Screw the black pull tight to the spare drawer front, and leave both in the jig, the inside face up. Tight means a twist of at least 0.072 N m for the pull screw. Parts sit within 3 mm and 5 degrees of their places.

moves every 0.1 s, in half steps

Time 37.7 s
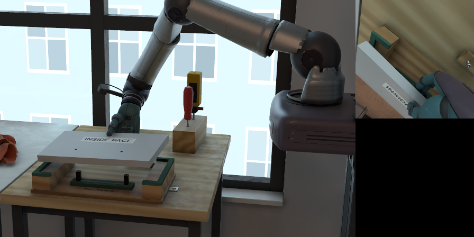C516 R457619629481495402494600496013t518545620i523574626m506572625r490543556l478542551e505532626

hold
R502500500
R502498500496500500500
hold
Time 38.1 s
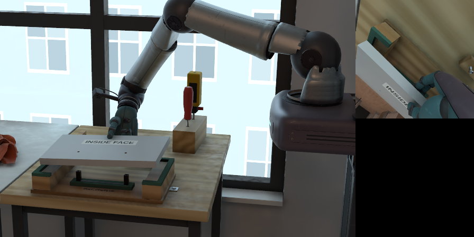C516 R457620630488492401494600493013t518545620i523574626m506572625r490543556l478542551e505536628

hold
hold
hold
hold
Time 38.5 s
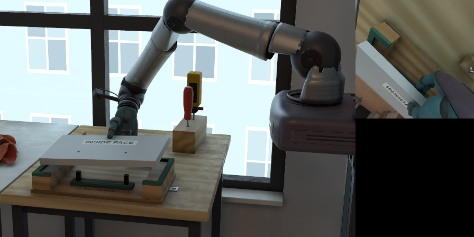C516 R457620630488492401494600492013t518545620i523574626m506572625r490543556l478542551e505537628

R500494498
hold
hold
R502496498
hold
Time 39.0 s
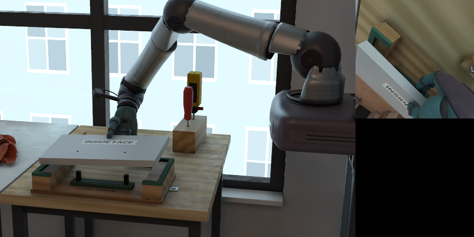C516 R457620629488492401494600492013t518545620i523574626m506572625r490543556l478542551e505536628

hold
R504502498500498502500
R504508496502494504500
R504512496504492504500
R502512496507492505500
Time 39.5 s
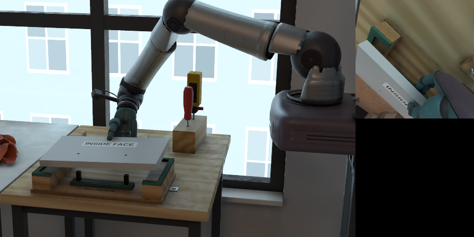C516 R457621629490494401493600494013t518545620i523574626m506572625r490543556l478542551e504537628

R502510496504496504500
R502508496
R502506498
R500504498
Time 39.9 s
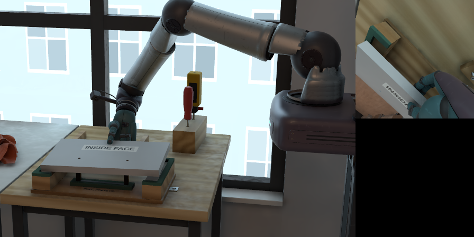C516 R457624628492496400492600497013t518545620i523574626m506572625r490543556l478542551e504538627

R498500498
R496500498
R498502498498500502500
R500504498498500504500
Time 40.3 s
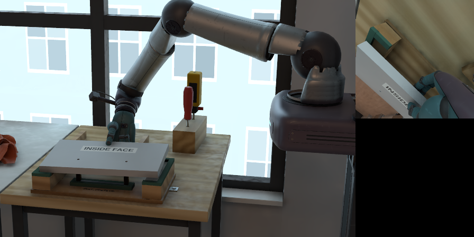C516 R457624628492496400492600497013t518545620i523574626m506572625r490543556l478542551e504539627

R502508498
R504508496498500504500
R504506496498498504500
R503502494
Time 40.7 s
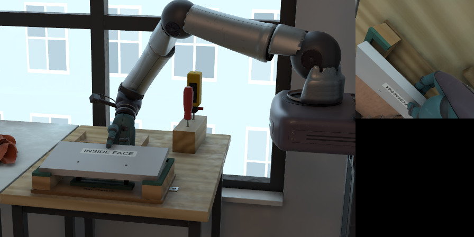C516 R457626628493497400489599497013t518545620i523574626m506572625r490543556l478542551e504540627

R501500494
R501498494
hold
R502496496
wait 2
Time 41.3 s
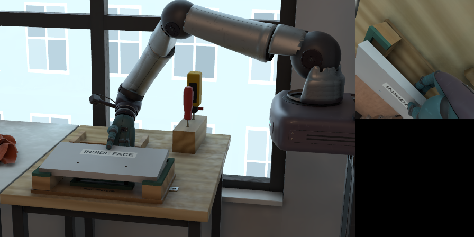C516 R457627627493497400489599497013t518545620i523574626m506572625r490543556l478542551e504540627

R502498496500500500500t500514493i500493499m500491497
Rt500499500i500499500m500499500
Rt500498500i500502500m500502500
Rt500496500i500504500m500504500
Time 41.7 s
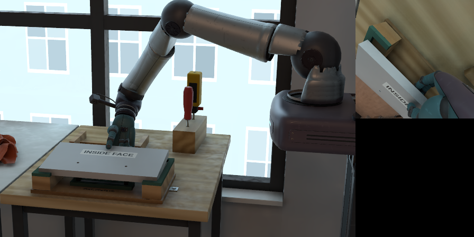C516 R457627627493497400489599498018t518544620i523577626m506575625r490543556l478542551e503540627

Rt499481503i500509500m500509500r500499502l500499501
Rt498466504i500521498m500522499r500496503l501498505
Rt498462504i500527497m500530498r500499505l500499504
Rt498473501i500522496m500526497r500499504l501498504
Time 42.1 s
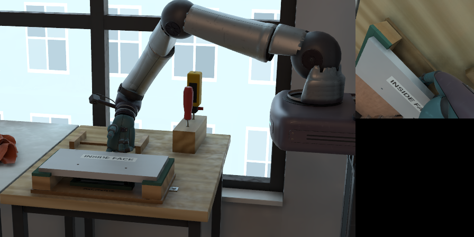C516 R457626627493497400489599497081t516508625i523605624m506603625r490541560l478540555e503540626

Rt499485500i501504500m500506500r499501505l501499504
Ri501490502m500493501l501499504
Ri501488502m500491501r500500503
Ri500491500m500492500r500500502
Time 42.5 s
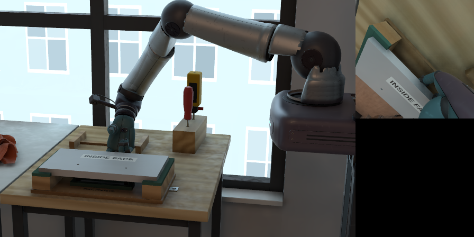C516 R457627627493497400489599497085t515498625i524598626m506599625r490541564l479539559e503540627

Ri500495498m500496500
Ri500499499m500497500r500499501
Ri500501500m500499500
hold
R503498510506504497500
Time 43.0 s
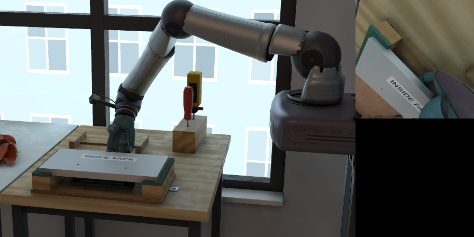C516 R457627627493497400489599497083t516498625i524596625m506596625r490540566l479539559e503540627

R505498528517508492500
R507496539528512485500
R507494543536514480500
R504482538534514482500
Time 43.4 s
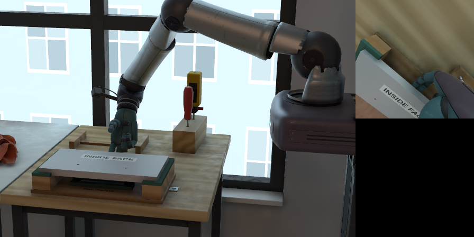C516 R457627633487514402498599514083t516498625i524596625m506596625r490540566l479539559e503535624

R503466530527510487500
R505450524517506492500
R504442520
R506452513
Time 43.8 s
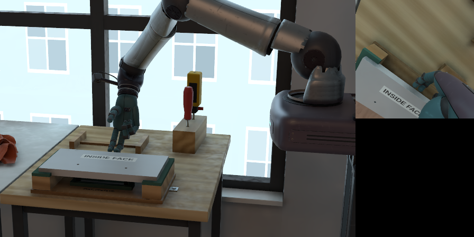C516 R457619638484524404504597524083t516498625i524596625m506596625r490540566l479539559e504528619

R503470508
hold
hold
hold
hold
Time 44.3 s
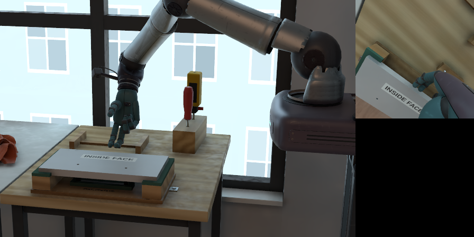C516 R457617638484524404504597524083t516498625i524596625m506596625r490540566l479539559e505526619

R508496501499516488500t499511499i500487500m500488500
R513494505495534474500
R519490508494550462500t500510500i500487500m500488500
R521488510493560455500t500512500i500487500m500488500
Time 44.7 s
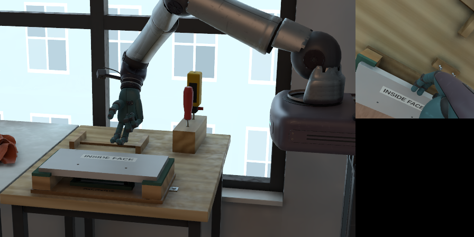C516 R459616639472525407519596520060t515509624i524583625m506584625r490540566l479539559e505524617

R521486510492564451500t500512500i500488500m500488500
R521486510492566449500t500510500i500488500m500488500
R521488508490566449500t500509500i500488500m500488500
R519492508490566449500t500509500i500495500m500490500
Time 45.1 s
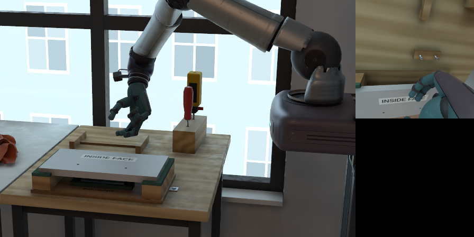C516 R461614642447533422551586502032t515521624i524567625m506569625r490540566l479539559e506520614

R519496508490566449500t500510500i500495500m500495500
R517498508492566451500t500502499m500498499e495498476
R517500508492566451500t501512496i499491498m500493497r500501498l500501499
R517500508492566449500t500503499i500498499m500498499r500501500l500501500
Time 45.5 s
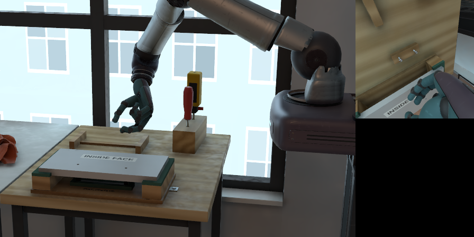C516 R463615644432548445570567473016t515530623i524561625m506562624r490540565l479539559e505519610

R515502506490566449500t501513497i499495498m500494498r500500499l500501499
R515502506490566449500t499497502i500504501m500503502r500500501l500500501
R513504509490566449500t500502500i500499500m500499500l501500500
R513504509492566449500t499493502i501504501m500503501r500500501l500499501
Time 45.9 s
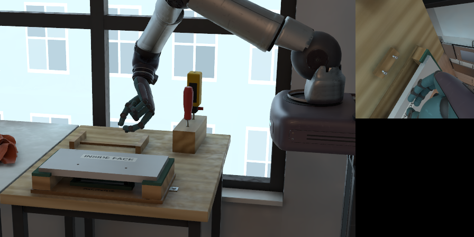C516 R465616646433567469569542441010t515535623i523560624m506560624r490541565l479539559e505519607

R511506509492566449500t500496501m500502501
R511508509492566451500
R509512509490566451500i500501501
R509516509490566449500
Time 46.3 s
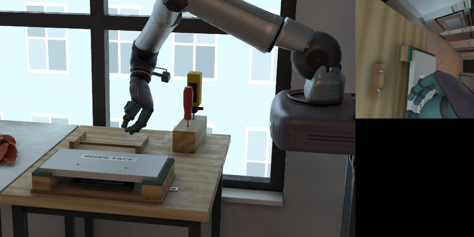C516 R468618648448585489550520416016t515532624i524562625m506562625r490540566l478539559e504521606

R507522511492566449500
R507528511492566449500
R508532513492568449500
R508534513492566451500
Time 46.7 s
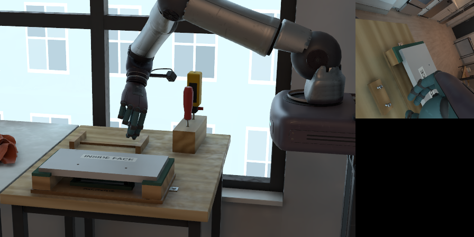C516 R470623651475597500517504401016t515532624i524562626m506562625r490540566l478539559e502527607

R508534513493560457500
R507534509494550462500
R505538505495532476500
R502540502499518488500
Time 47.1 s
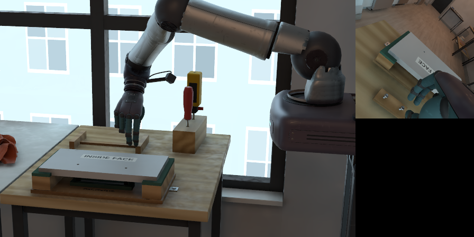C516 R471630653498600500486500401016t515532624i524562626m506562625r490540566l478539559e500534610

R502532502500506496500
hold
R502504500
hold
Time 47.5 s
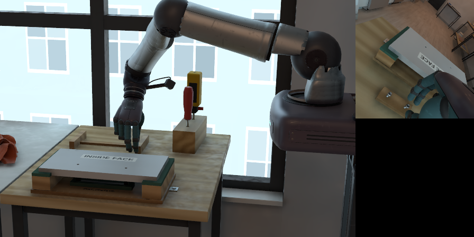C516 R471634653500600500483500401016t515532624i524562626m506562625r490540566l478539559e500537611

hold
R502508498
R502520496
R502526496
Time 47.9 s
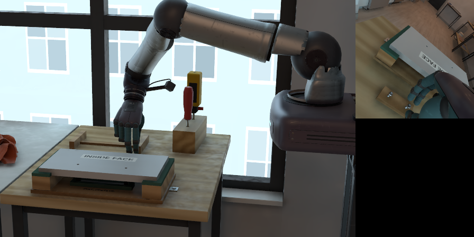C516 R471636652500600500483500401016t515532624i524562626m506562625r490540566l478539559e499537611

R502524498
R502514500
hold
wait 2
Rt500504501i500494500m500495500
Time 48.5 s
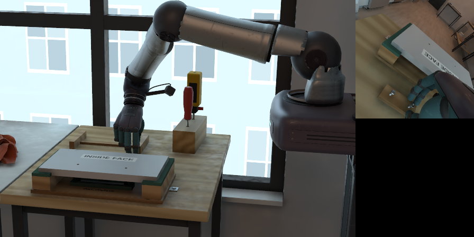C516 R471639652500600500483500401016t515532624i524562626m506562625r490540566l478539559e499539612

hold
Rt500505500i500494500m500495500
Ri500497499m500499499
Rt500507498i499495499m500497499r500500498l501501498
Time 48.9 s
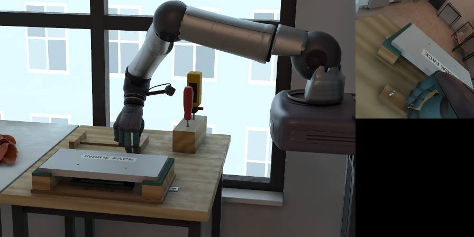C516 R471639652500600500483500401005t515536625i524556626m506556625r490540566l478539559e499539612

Rt500503499i500498499m500499499r500499500l501500500
Rt501506498i499497499m500497499r500500499l500501499
Ri499497499r500500497l500500497
Rl501500497
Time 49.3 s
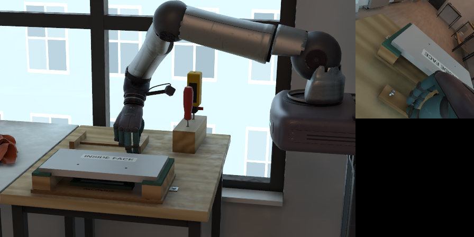C516 R471639652500600500483500401001t515539624i524554625m506556625r490540564l479539558e499539612

Rt500504499r500500497l501501498
Rm500497499r500500497l501501498
Rl500500498
Rr500501497l500500498
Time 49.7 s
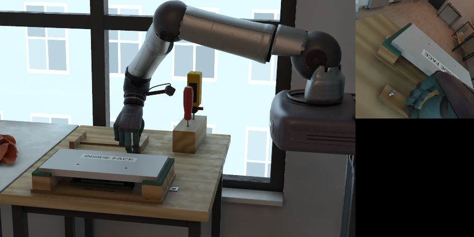C516 R471639652500600500483500401001t515539624i523554625m507555624r490540560l479540554e499539612

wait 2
Rr499501499l500501499
hold
Rt500504499r500501500
Rm499498500l500500501
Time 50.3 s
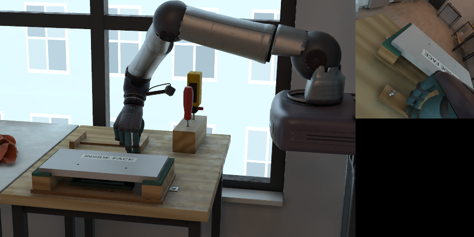C516 R471639652500600500483500401001t515539624i523554625m507555625r490542558l478541553e499539612

Rr500500501
R502494500t500503499
R502482500t500502499i500499499m500499499r500500501
R502466500r500500501l501499501
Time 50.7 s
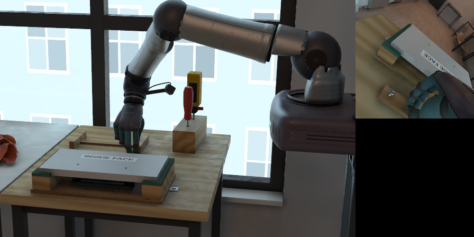C516 R471637652500600500483500401001t515538624i523554625m506555625r490542559l478541554e499539612

R502450500t500501500i500499500r500499502l501499502
R500432496t500504499i500498500
R493412489t501506498i499497499m500498499r500500499l500500499e509452475
R478416468l500501498e508454463
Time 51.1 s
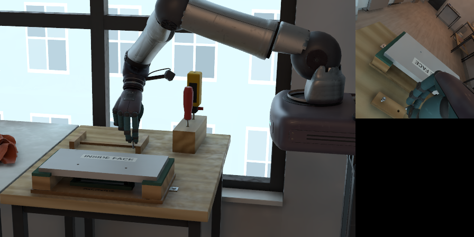C516 R471625651500600500483500401000t515539624i523553625m506555625r490541560l479540554e500532609

R459440440t500504499r500501498e504466451
R440470416t500504499m500497499e499484444
R428488402
R423496396r500501499l500500499
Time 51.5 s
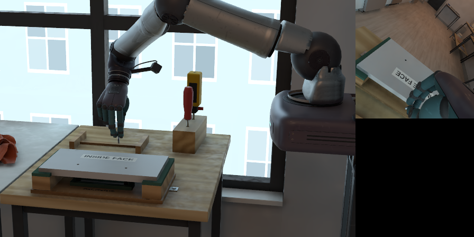C516 R460619637500600500483500401000t515539624i523553625m506555625r490542559l478541553e501528600

R421498392
R421498392
R423498394
R430498403t500504499i500498500m500498499r500499500
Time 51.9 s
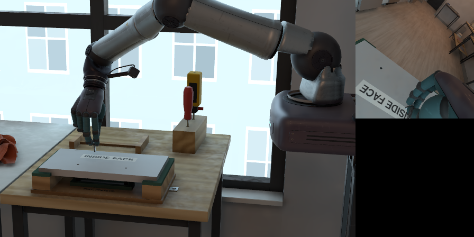C516 R446619619500600500483500401000t515539624i523553625m506555625r490543558l478541552e500528590

R442500418l501500501
R459506442t500503499r500499501
R478516466t500502499m500499499
R490518487i500499500m500499500r500500502l500500501
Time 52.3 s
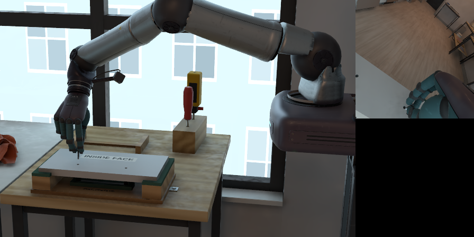C516 R439621609500600500483500401000t515539624i524553625m506555625r490542559l479541553e500531586

Rt500501500r500500502l500499502
Rm500499500r500499502
R502500502r500499502l500499502
Rt500501500
